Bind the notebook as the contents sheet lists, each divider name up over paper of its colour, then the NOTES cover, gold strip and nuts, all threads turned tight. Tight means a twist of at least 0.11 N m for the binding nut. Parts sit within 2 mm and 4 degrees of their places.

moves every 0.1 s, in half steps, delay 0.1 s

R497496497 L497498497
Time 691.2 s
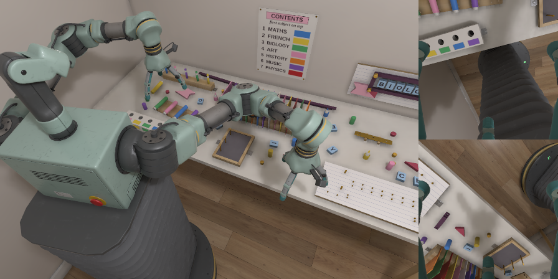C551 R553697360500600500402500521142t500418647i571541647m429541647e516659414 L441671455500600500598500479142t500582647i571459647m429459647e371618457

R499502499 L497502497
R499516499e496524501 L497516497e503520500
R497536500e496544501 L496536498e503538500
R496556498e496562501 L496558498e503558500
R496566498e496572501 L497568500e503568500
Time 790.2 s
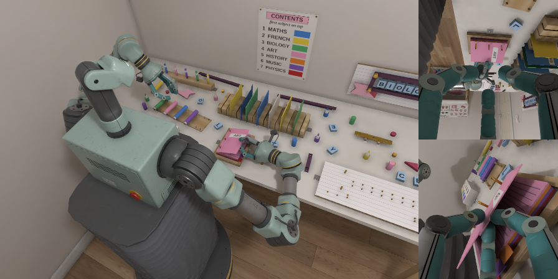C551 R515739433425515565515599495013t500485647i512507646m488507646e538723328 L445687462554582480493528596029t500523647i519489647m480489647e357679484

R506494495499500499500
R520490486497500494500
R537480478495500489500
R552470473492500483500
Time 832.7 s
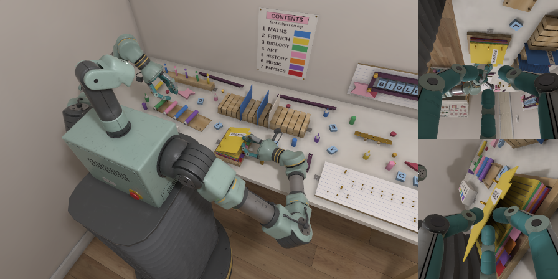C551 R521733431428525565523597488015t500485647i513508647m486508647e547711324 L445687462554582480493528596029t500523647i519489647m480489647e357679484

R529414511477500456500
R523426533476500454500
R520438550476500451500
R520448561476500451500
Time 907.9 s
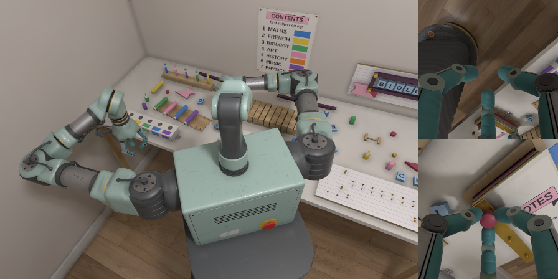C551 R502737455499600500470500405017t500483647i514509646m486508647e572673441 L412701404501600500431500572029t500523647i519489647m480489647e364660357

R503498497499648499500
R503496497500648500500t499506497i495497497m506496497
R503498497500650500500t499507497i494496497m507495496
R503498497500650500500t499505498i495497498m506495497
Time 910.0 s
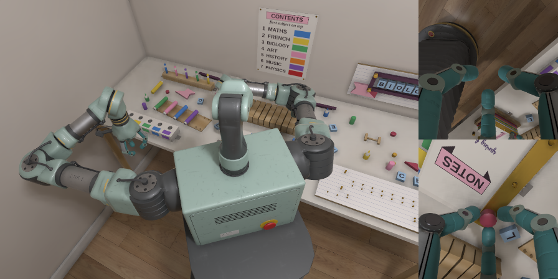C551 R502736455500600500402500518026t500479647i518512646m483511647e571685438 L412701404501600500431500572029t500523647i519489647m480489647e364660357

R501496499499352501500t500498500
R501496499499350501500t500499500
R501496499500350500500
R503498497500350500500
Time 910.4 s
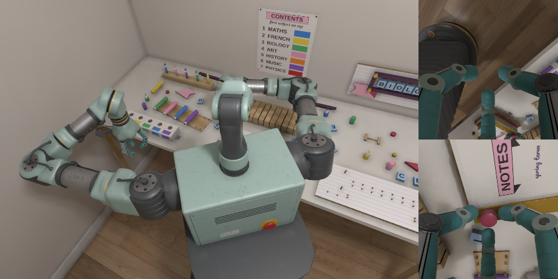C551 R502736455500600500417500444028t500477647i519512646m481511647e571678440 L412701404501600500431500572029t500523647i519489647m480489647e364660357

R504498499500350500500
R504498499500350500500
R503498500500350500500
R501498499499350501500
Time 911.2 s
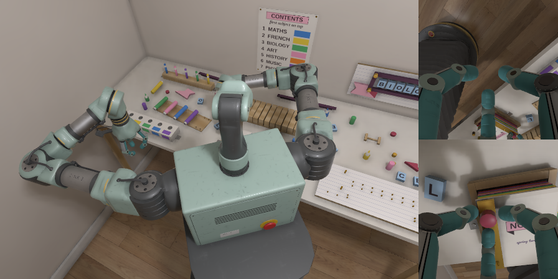C551 R502736455500600500557500418028t500477647i519512646m481511647e571665442 L412701404501600500431500572029t500523647i519489647m480489647e364660357

R503498497501348501500
R503498497500348500500
R503496500500348500500
R503496500500350500500
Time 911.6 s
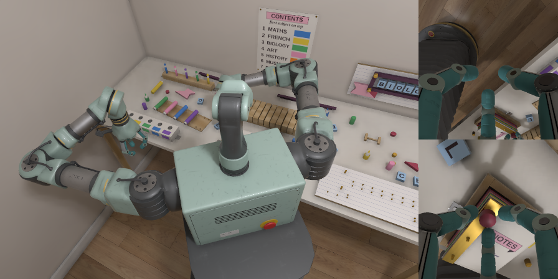C551 R502736454500600500599500483028t500477647i519512646m481511647e570660442 L413701404501600500431500572029t500523647i519489647m480489647e364660357

R503498500500350500500
R501498499500350500500
R501498499500350500500
R503496497500350500500
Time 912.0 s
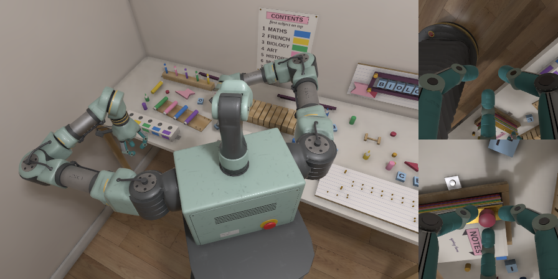C551 R502736455500600500581500558028t500477647i519512646m481511647e569655443 L412701404501600500431500572029t500523647i519489647m480489647e364660357

R503496497500350500500
R503498497500348500500
R501498499500348500500
R501500499500364500500
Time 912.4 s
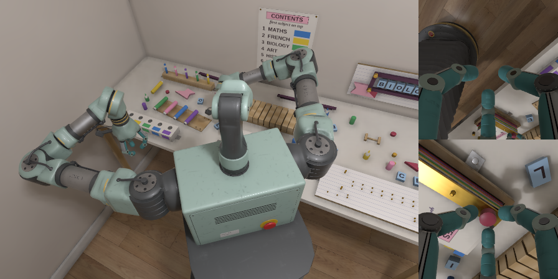C551 R502736454500600500516500599028t500477647i519512646m481511647e567651443 L412701404501600500431500572029t500523647i519489647m480489647e364660357

R503500500500392500500
R504502499500428500500
R504502499500458500500
R503500497
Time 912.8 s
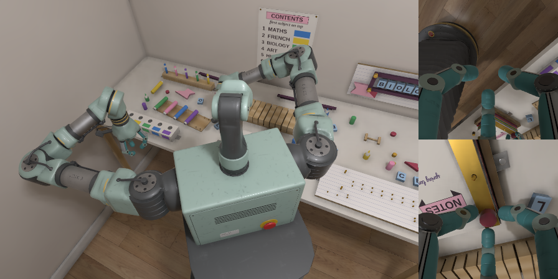C551 R502737455500600500468499595028t500477647i519512646m481511647e566649443 L412701404501600500431500572029t500523647i519489647m480489647e364660357

hold
hold
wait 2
Rt500506500i496497500m505497500
hold
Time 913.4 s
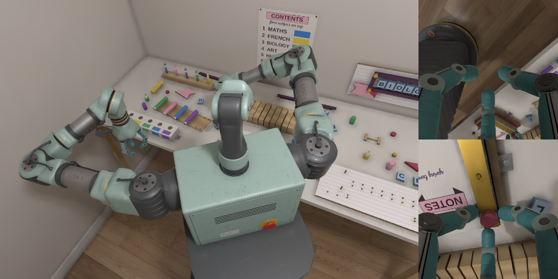C551 R502737454500600500465500594028t500478647i519512646m481511647e566649443 L412701404501600500431500572029t500523647i519489647m480489647e364660357

Rt500506500i496497500m505497500
Ri496497500m505497500
Rt500500499i500499500m505497500
Rt500504498i496497498m504498498
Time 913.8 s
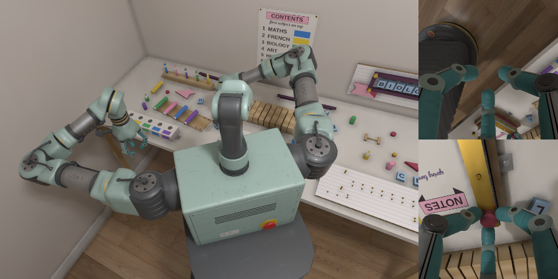C551 R502737454500600500465500594019t500482647i516510647m486508648e566649443 L412701404501600500431500572029t500523647i519489647m480489647e364660357

Rt500508497i492495496m508496495
R501498499t500506498i494496497m505497496
R501498499500508500500
R501496499500522500500
R501498499500552500500
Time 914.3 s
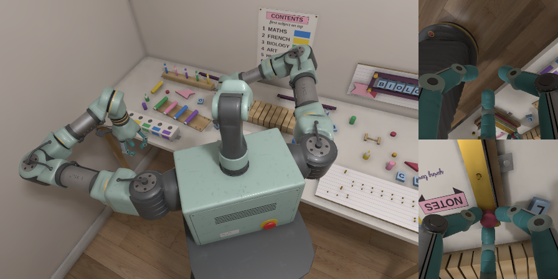C551 R502737454500600500467500594018t500483647i516509647m486508647e566649443 L412701404501600500431500572029t500523647i519489647m480489647e364660357

R501498499500588500500
R501498499500618500500
R501496499500636500500t500506498i493497497m505496497
R501496499500644500500
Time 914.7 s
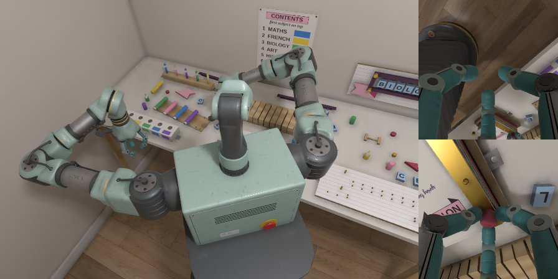C551 R502737454500600500510500599018t500483647i516509647m487508647e567651443 L413701404501600500431500572029t500523647i519489647m480489647e364660357

R501496499500648500500t500506497m505495497
R501498499500648500500m506495497e511536500
R503498500501650501500
R501498499503650500500
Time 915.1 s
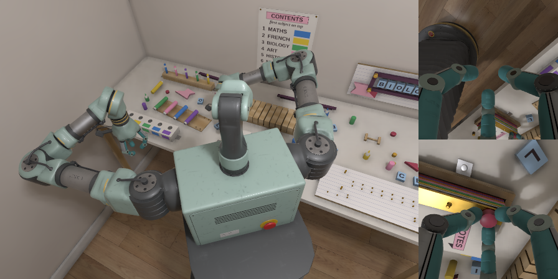C551 R502737454500600499576501564017t500483647i515509647m486508647e569656443 L412701404501600500431500572029t500523647i519489647m480489647e364660357

R503496500501650499500t500507497i492496496
R501496499500648500500m507494496
R503496500500648500500
R501498499500648500500
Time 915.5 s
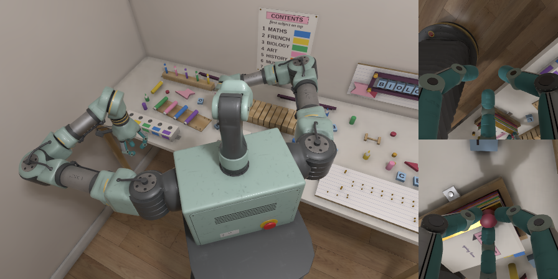C551 R502737455500600500600500492017t500483647i515509646m486508647e570661442 L412701404501600500431500572029t500523647i519489647m480489647e364660357

R501496499500650500500
R503496497500650500500
R503496497500650500500
R503498497501648499500
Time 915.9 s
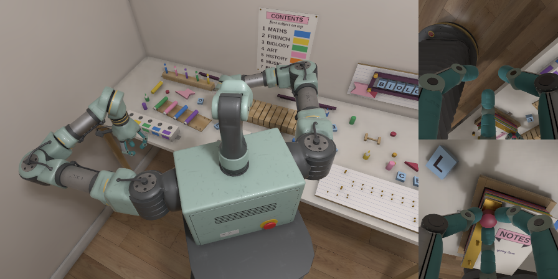C551 R502737455499600500565500424017t500483647i515509646m486508647e571666442 L412701404501600500431500572029t500523647i519489647m480489647e364660357

R503498497501648499500
R503496497500648500500
R503496497500650500500
R504496499500650500500
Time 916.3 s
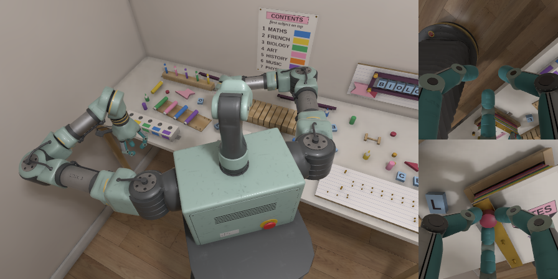C551 R502737455500600500493500400017t500483647i515509646m486508647e572671441 L412701404501600500431500572029t500523647i519489647m480489647e364660357

R503496497500650500500
R503496497500648500500e495548491
R503496497500648500500
R503498497500648500500
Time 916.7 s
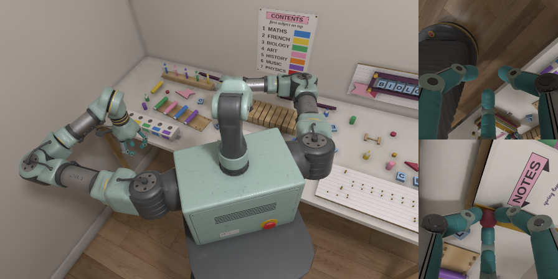C551 R502737455500600500424500434017t500483647i515509646m486508647e572678440 L412701404501600500431500572029t500523647i519489647m480489647e364660357

R503496497500648500500
R503496497500648500500
R502496496500650500500
R502496496500626500500
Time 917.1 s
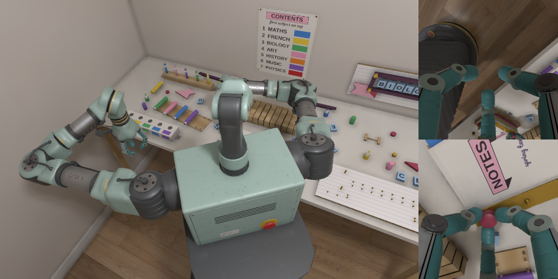C551 R502737455500600500400500506017t500483647i515509646m486508647e571685438 L412701404501600500431500572029t500523647i519489647m480489647e364660357

R502496496500584500500i493495497m508495496
hold
hold
R501496499500506500500
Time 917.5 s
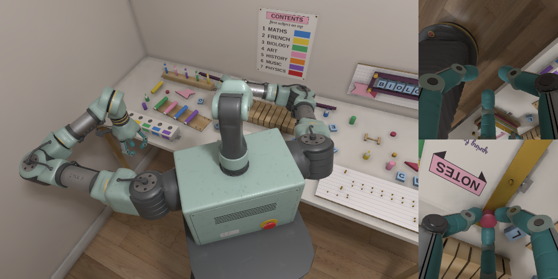C551 R502737455500600500413500550017t500483647i515509647m486508647e570688437 L413701404501600500431500572029t500523647i519489647m480489647e364660357

hold
hold
hold
hold
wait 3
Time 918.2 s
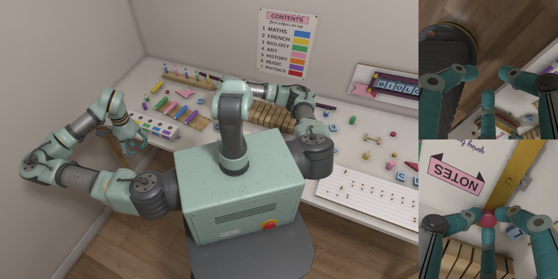C551 R502737455500600500414500551017t500483647i515509647m486508647e570688437 L412701404501600500431500572029t500523647i519489647m480489647e364660357

R503492497500494500500t500503499i496497498m504497498
R503492497500482500500t500501500i499500500m501500500
R503492497500446500500t500499500i501501500m499501500
R503492497500408500500t500497500i502501500m498501500
R501494499499376501500t500496499i504502499m497502499
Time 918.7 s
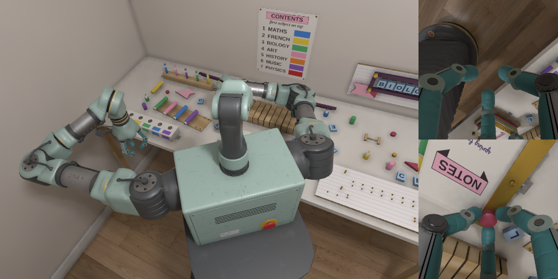C551 R502736455500600500405500532021t500481647i516510647m484509647e570685438 L412701404501600500431500572029t500523647i519489647m480489647e364660357

R501496499499362501500t500496500m496503500
R501498499499356501500m497502500
R501498499501354501500t500499500i501500500m498501500
R503498497501352501500
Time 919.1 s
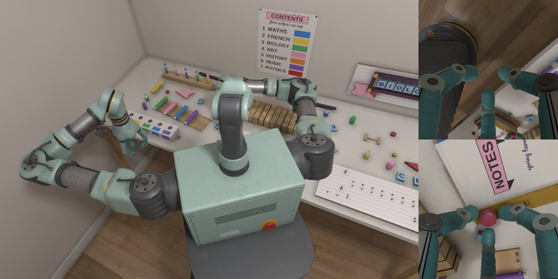C551 R502736455500600500409500460028t500478647i519512646m481511647e571679440 L412701404501600500431500572029t500523647i519489647m480489647e364660357

R503498497501352501500
R503498497500352500500
R503498500500352500500
R503496500500352500500
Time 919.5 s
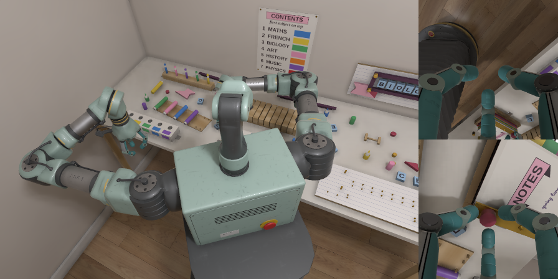C551 R502736454500600500463500407029t500478647i519511646m481511647e571672441 L413701404501600500431500572029t500523647i519489647m480489647e364660357

R503496500499352501500
R503496497499354501500
R503498497499354501500
R503498497500352500500e490472504
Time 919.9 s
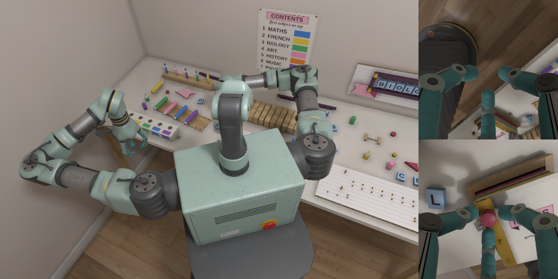C551 R502736455500600500539500408029t500478647i519511646m481511647e571666442 L412701404501600500431500572029t500523647i519489647m480489647e364660357

R501498499500352500500
R501496499500352500500
R501498499500352500500
R501496499500352503500
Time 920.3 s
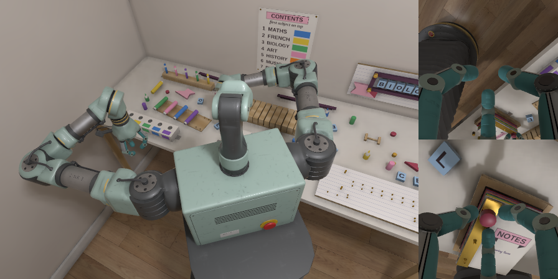C551 R502736455500600500592500461029t500478647i519511646m481511647e570661442 L412701404501600500431500572029t500523647i519489647m480489647e364660357

R503498497499352501500
R504496499499352501500
R503498497500352500500
R503496500501352501500
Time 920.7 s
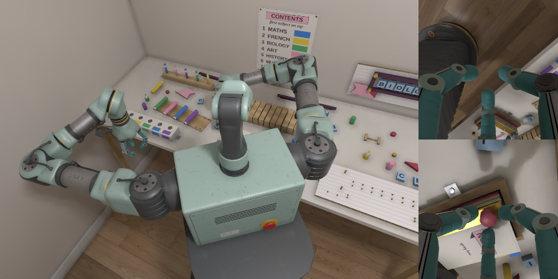C551 R502736454500600500593500537029t500478647i519511646m481511647e569656443 L412701404501600500431500572029t500523647i519489647m480489647e364660357

R501498499501352501500
R501498499500352500500
R503498497500352500500
R501496499500352500500
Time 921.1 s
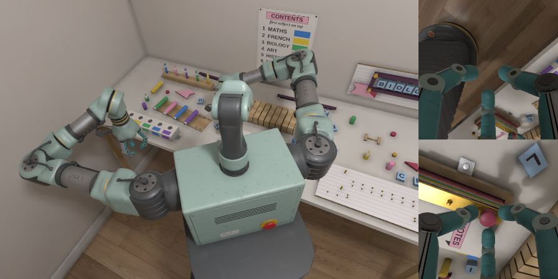C551 R502736455500600500540500592029t500478647i519511646m481511647e567652443 L412701404501600500431500572029t500523647i519489647m480489647e364660357

R503498497499358501500
R504500499500380500500
R504502499500410500500
R503502500500444500500
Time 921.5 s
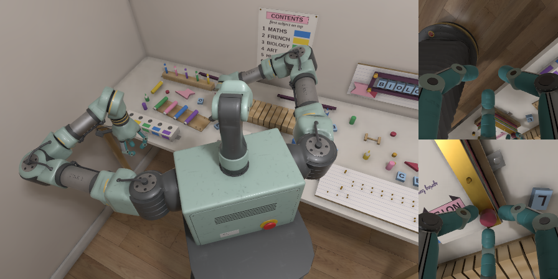C551 R502736454500600500474500597029t500478647i519511646m481511647e566649443 L412701404501600500431500572029t500523647i519489647m480489647e364660357

R501500499
hold
hold
hold
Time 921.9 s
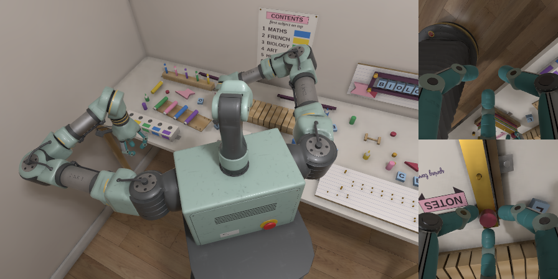C551 R502737455500600500463500593029t500478647i519511646m481511647e566649443 L412701404501600500431500572029t500523647i519489647m480489647e364660357

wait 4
R503500497
hold
hold
Rt500505500i496498500m505497500
hold
Rt500505500i496498500m505497500
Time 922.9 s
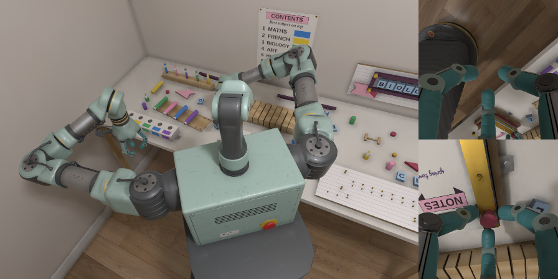C551 R502737454500600500463500593024t500480647i518511646m483510647e566649443 L412701404501600500431500572029t500523647i519489647m480489647e364660357

Rt500505500i496497500m505497500
Rt500501500i498499500m505497500
Rt500503498i497498498m504497497
Rt500507497i492495496m508495495
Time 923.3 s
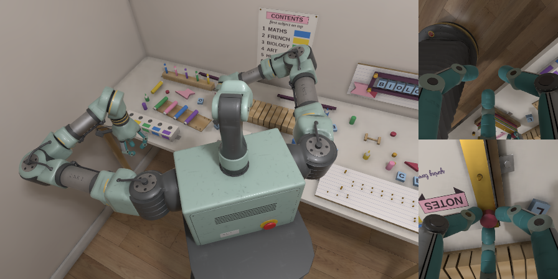C551 R502737454500600500463500593019t500482647i516509647m486508648e566649443 L412701404501600500431500572029t500523647i519489647m480489647e364660357

Rt500507497
R501496499500508500500
R501496499500522500500
R501498499500550500500
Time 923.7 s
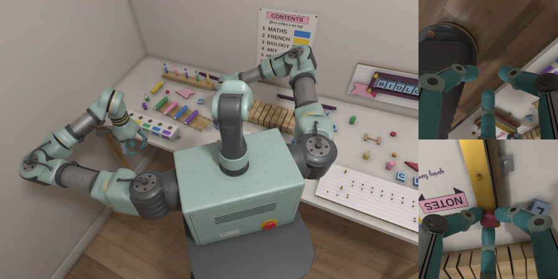C551 R502737454500600500466500594017t500483647i515509646m486508647e566649443 L412701404501600500431500572029t500523647i519489647m480489647e364660357

R501498499500586500500
R503498497500618500500
R501498499500636500500
R501498499500644500500
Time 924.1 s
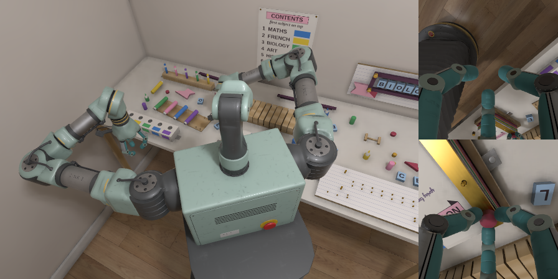C551 R502737454500600499516501599017t500483647i515509646m486508647e567651443 L413701404501600500431500572029t500523647i519489647m480489647e364660357

R501498499501648499500
R501498499501648499500e511534500
R501498499503648500500
R501498499503648500500
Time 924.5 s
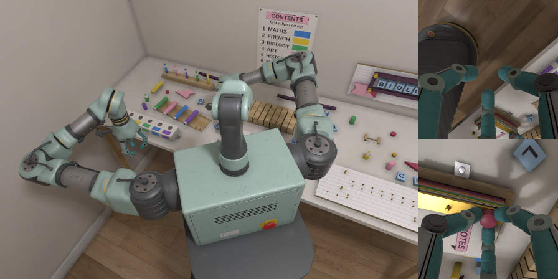C551 R502737454500600500580500559017t500483647i515509646m486508647e568656443 L412701404501600500431500572029t500523647i519489647m480489647e364660357

R503498500501650501500
R503498500500650500500
R503496500500650500500
R501498499500650500500
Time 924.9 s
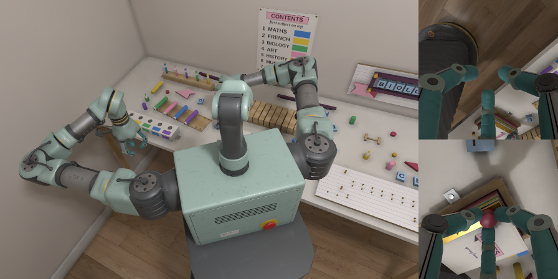C551 R502737454500600500599500485017t500483647i515509646m486508647e570661443 L412701404501600500431500572029t500523647i519489647m480489647e364660357

R503498497500648500500
R503498497500648500500
R503498497500648500500
R503498497500650500500
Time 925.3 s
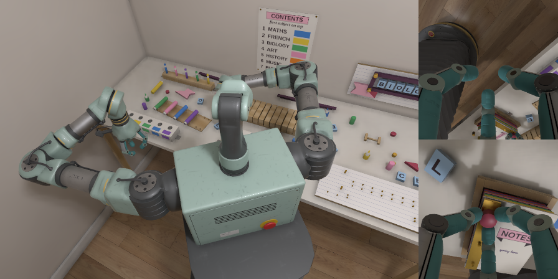C551 R502737454499600500560500420017t500483647i515508646m486508647e571666442 L412701404501600500431500572029t500523647i519489647m480489647e364660357

R503498497500650500500
R503498497500650500500
R503498497499648499500
R503496497499648499500
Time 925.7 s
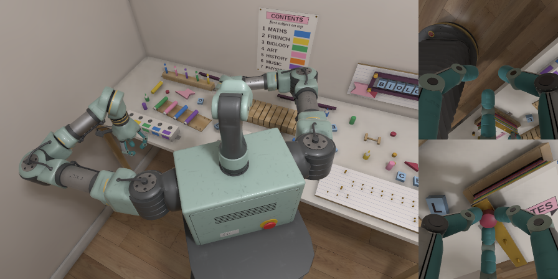C551 R502737455499600500486500401017t500483647i515508646m486508647e572671441 L412701404501600500431500572029t500523647i519489647m480489647e364660357

R503498497500648500500i493497497m506495497
R503498497501648499500
R503498497501650499500e496550490
R503498497500650500500
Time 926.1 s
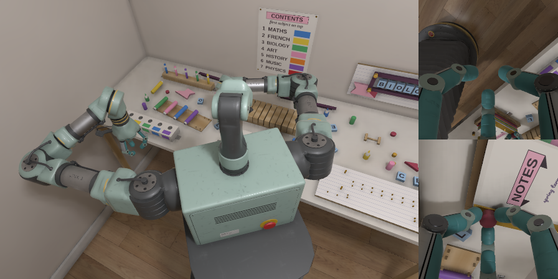C551 R502737455500600500421500439017t500483647i514509646m485508647e571677440 L412701404501600500431500572029t500523647i519489647m480489647e364660357

R503498497500650500500
R503496497500648500500
R502498496500648500500t500505497i496497497
R502498496500624500500t500506497i495496497m507495496
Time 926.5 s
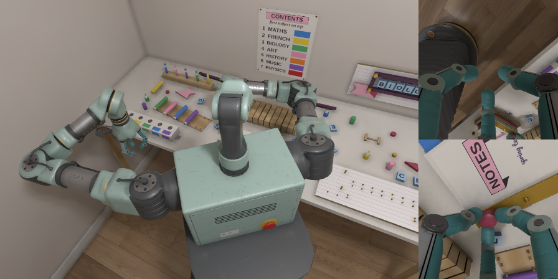C551 R502737455500600500401500513017t500483647i514509646m485508647e571685438 L412701404501600500431500572029t500523647i519489647m480489647e364660357

R502498496500584500500t500505497i496496497m507496496
Ri495496497
Rt500506497m507495496
Rt500506498
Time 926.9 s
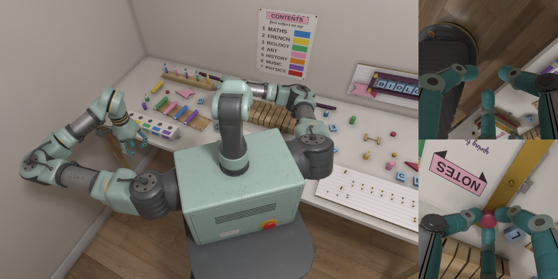C551 R502737455500600500412500547017t500483646i515509646m486508647e570688437 L413701404501600500431500572029t500523647i519489647m480489647e364660357

hold
hold
R503494497500494500500t500503499i497498499m504497498
R503492497500480500500t500500499i500499500m501500500
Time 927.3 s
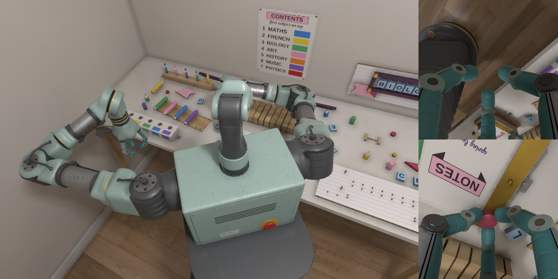C551 R502737455500600500412500548018t500483646i515509646m485508647e570688437 L413701404501600500431500572029t500523647i519489647m480489647e364660357

R503492497500442500500t500498500i501501500m499501500
R501494499501400501500t500497500i503501500m498501500
R501496499501366501500t500496500i503502500m497502500
R501496499499350501500i502501500
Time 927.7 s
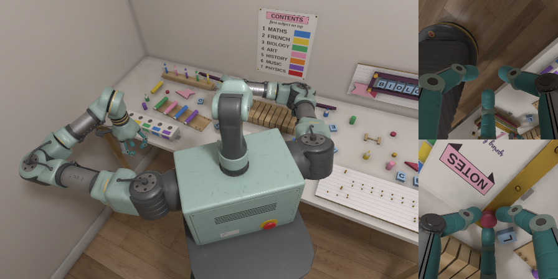C551 R502737454500600500400500510023t500480646i517511646m483510647e571684439 L412701404501600500431500572029t500523647i519489647m480489647e364660357

R501498499499344501500m498502500
R503496500500344500500t500499500i501500500
R503498500500342500500
R504496499500342500500t500499500i501500500
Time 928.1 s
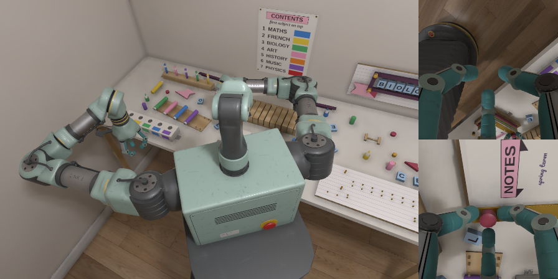C551 R502737454500600500425500434027t500478646i518511646m481512647e571676440 L412701404501600500431500572029t500523647i519489647m480489647e364660357

R503498497500342500500i501500500
R503496497499342501500
R501498499499342501500
R501496499499342501500
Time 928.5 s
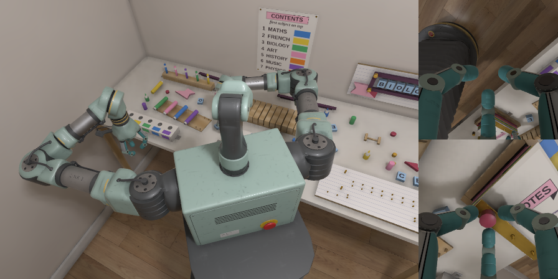C551 R502737454500600500498500400028t500478646i519511646m481512647e571669442 L412701404501600500431500572029t500523647i519489647m480489647e364660357

R501498499500342500500
R503496497500342500500
R503496497501342501500
R503496500499340501500
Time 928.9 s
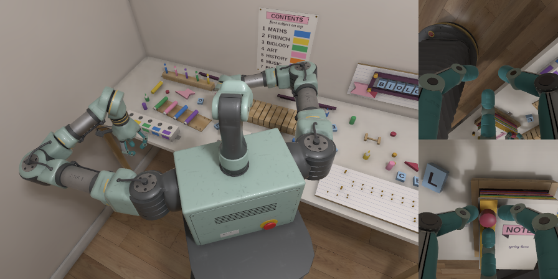C551 R502737454500600500573500431028t500478646i519511646m481512647e570663442 L412701404501600500431500572029t500523647i519489647m480489647e364660357

R503498500499340501500
R503498500499342501500
R501498499500342500500
R503498497500342500500
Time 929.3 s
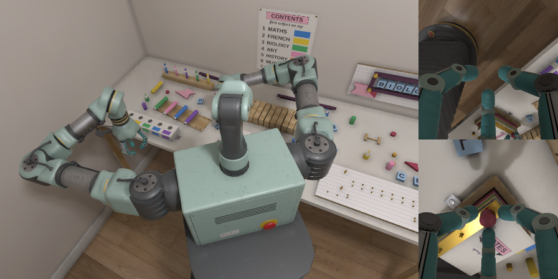C551 R502737455500600500600500508028t500478646i519511646m481512647e569658443 L412701404501600500431500572029t500523647i519489647m480489647e364660357

R503496497500342500500e487478501
R503498497499342501500
R501496499499342501500
R501498499499340501500
